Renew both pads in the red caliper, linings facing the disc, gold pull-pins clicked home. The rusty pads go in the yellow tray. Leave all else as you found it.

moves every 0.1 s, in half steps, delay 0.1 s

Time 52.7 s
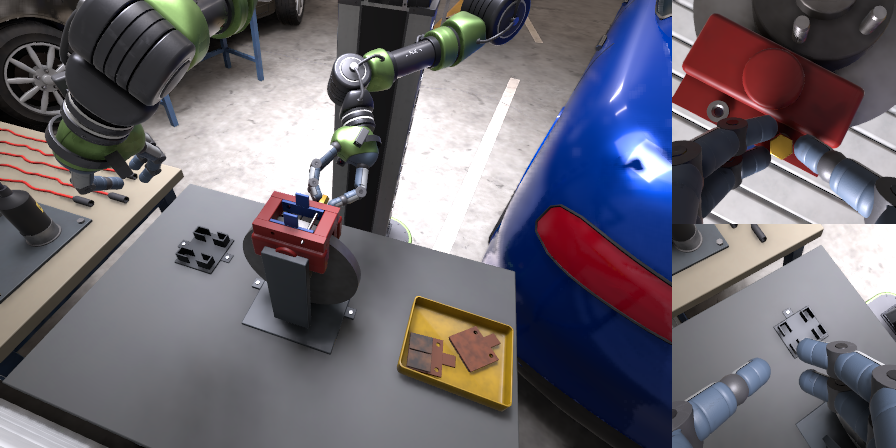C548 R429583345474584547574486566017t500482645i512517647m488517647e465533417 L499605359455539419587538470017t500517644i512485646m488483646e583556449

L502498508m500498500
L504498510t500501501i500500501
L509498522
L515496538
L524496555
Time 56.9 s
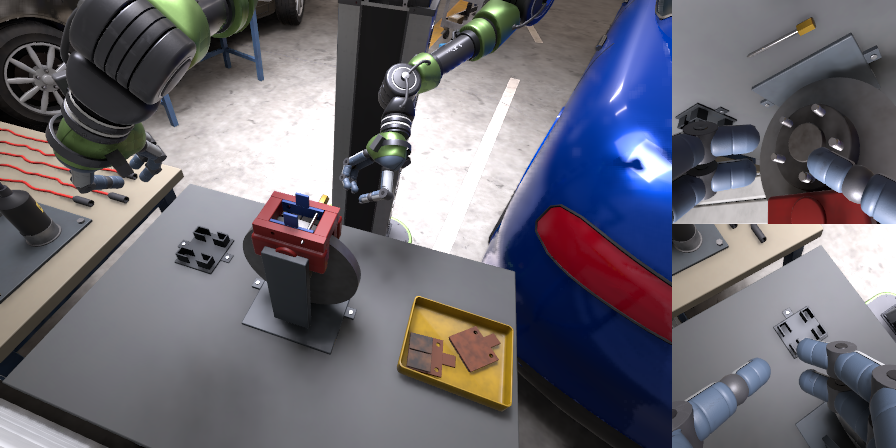C548 R429582346474584547574487566017t500482645i512517647m488517647e465533417 L514625381448577463546490412026t500521629i512478630m488477630e601551462

L506534500501536468500t500501501i500500501m500501501
L504536500501536468500
L502536498501536468500
L500536496501536468500
L502538496503538468500
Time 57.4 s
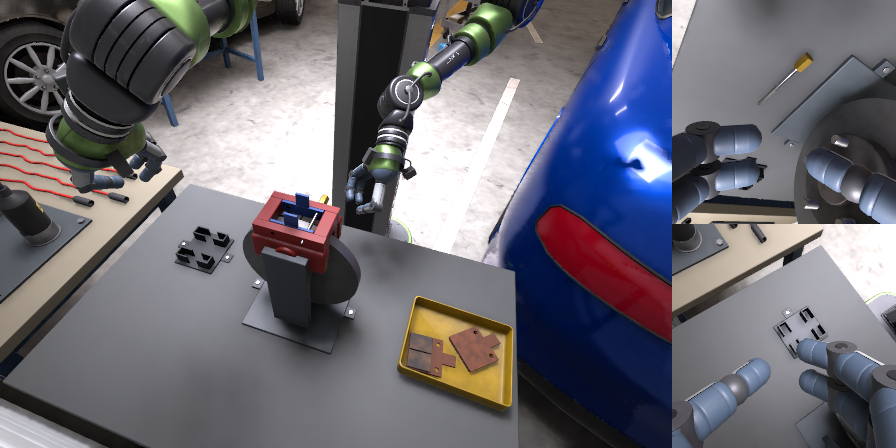C548 R429582346474584547574487566017t500482645i512517647m488517647e465533417 L515633381459588477519483403026t500522629i512479631m488479631e596552462

L500538494503538468500
L500538494501536468500
L498538492501536470500
L500540492501536470500
L498538492501538470500
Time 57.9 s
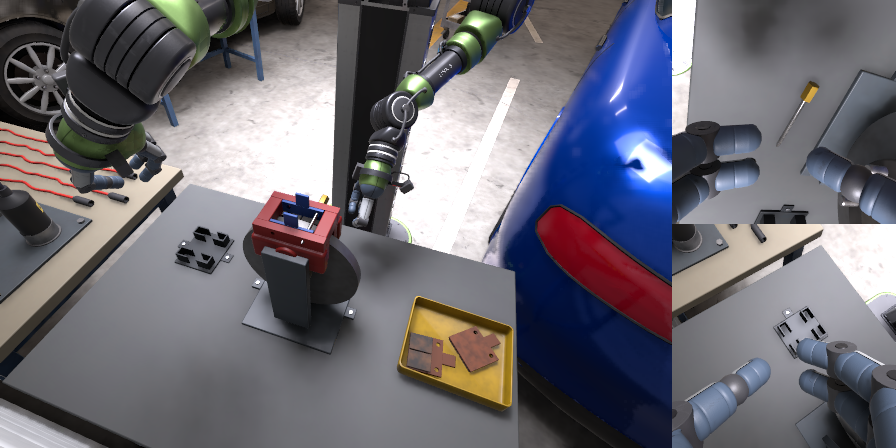C548 R429582346474584547574487566017t500482645i512517647m488517647e465533418 L515641379475596487489484402026t500522629i512479631m488479631e590554458

L498540492501536468500
L496538490501534470500
L494538486501528474500
L491538484501522482500
L489536482
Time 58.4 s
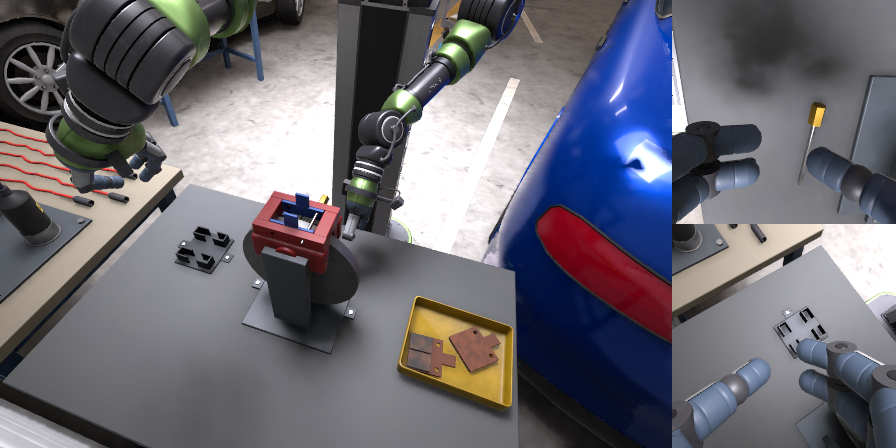C548 R429582346474584547574487566017t500482645i512517647m488517647e465533418 L515650377493599492463490408026t500522629i512479631m488479631e582556451

L487536478500506496500
L485534476500502498500
L485534476
L485532476
L487530478
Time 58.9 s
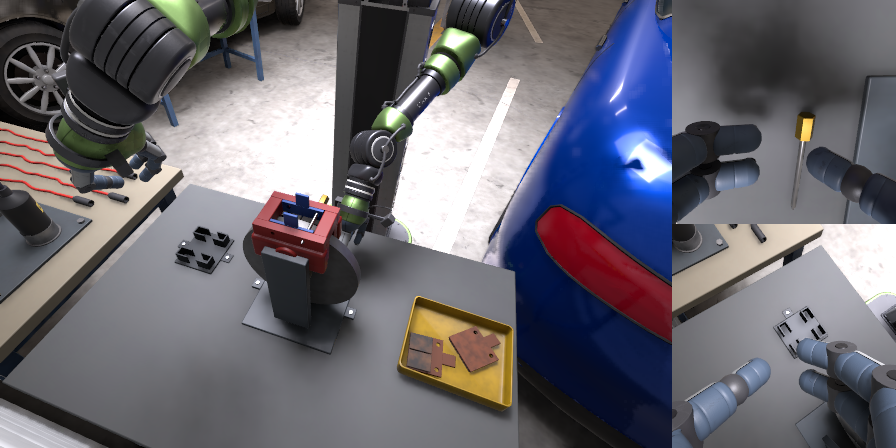C548 R429582346474584547574487566017t500482645i512517647m488517647e465533418 L512657372496600492459492409026t500522629i512479631m488479631e575556444

L487528482
L490526488
L492522490
L494522494
L496520496
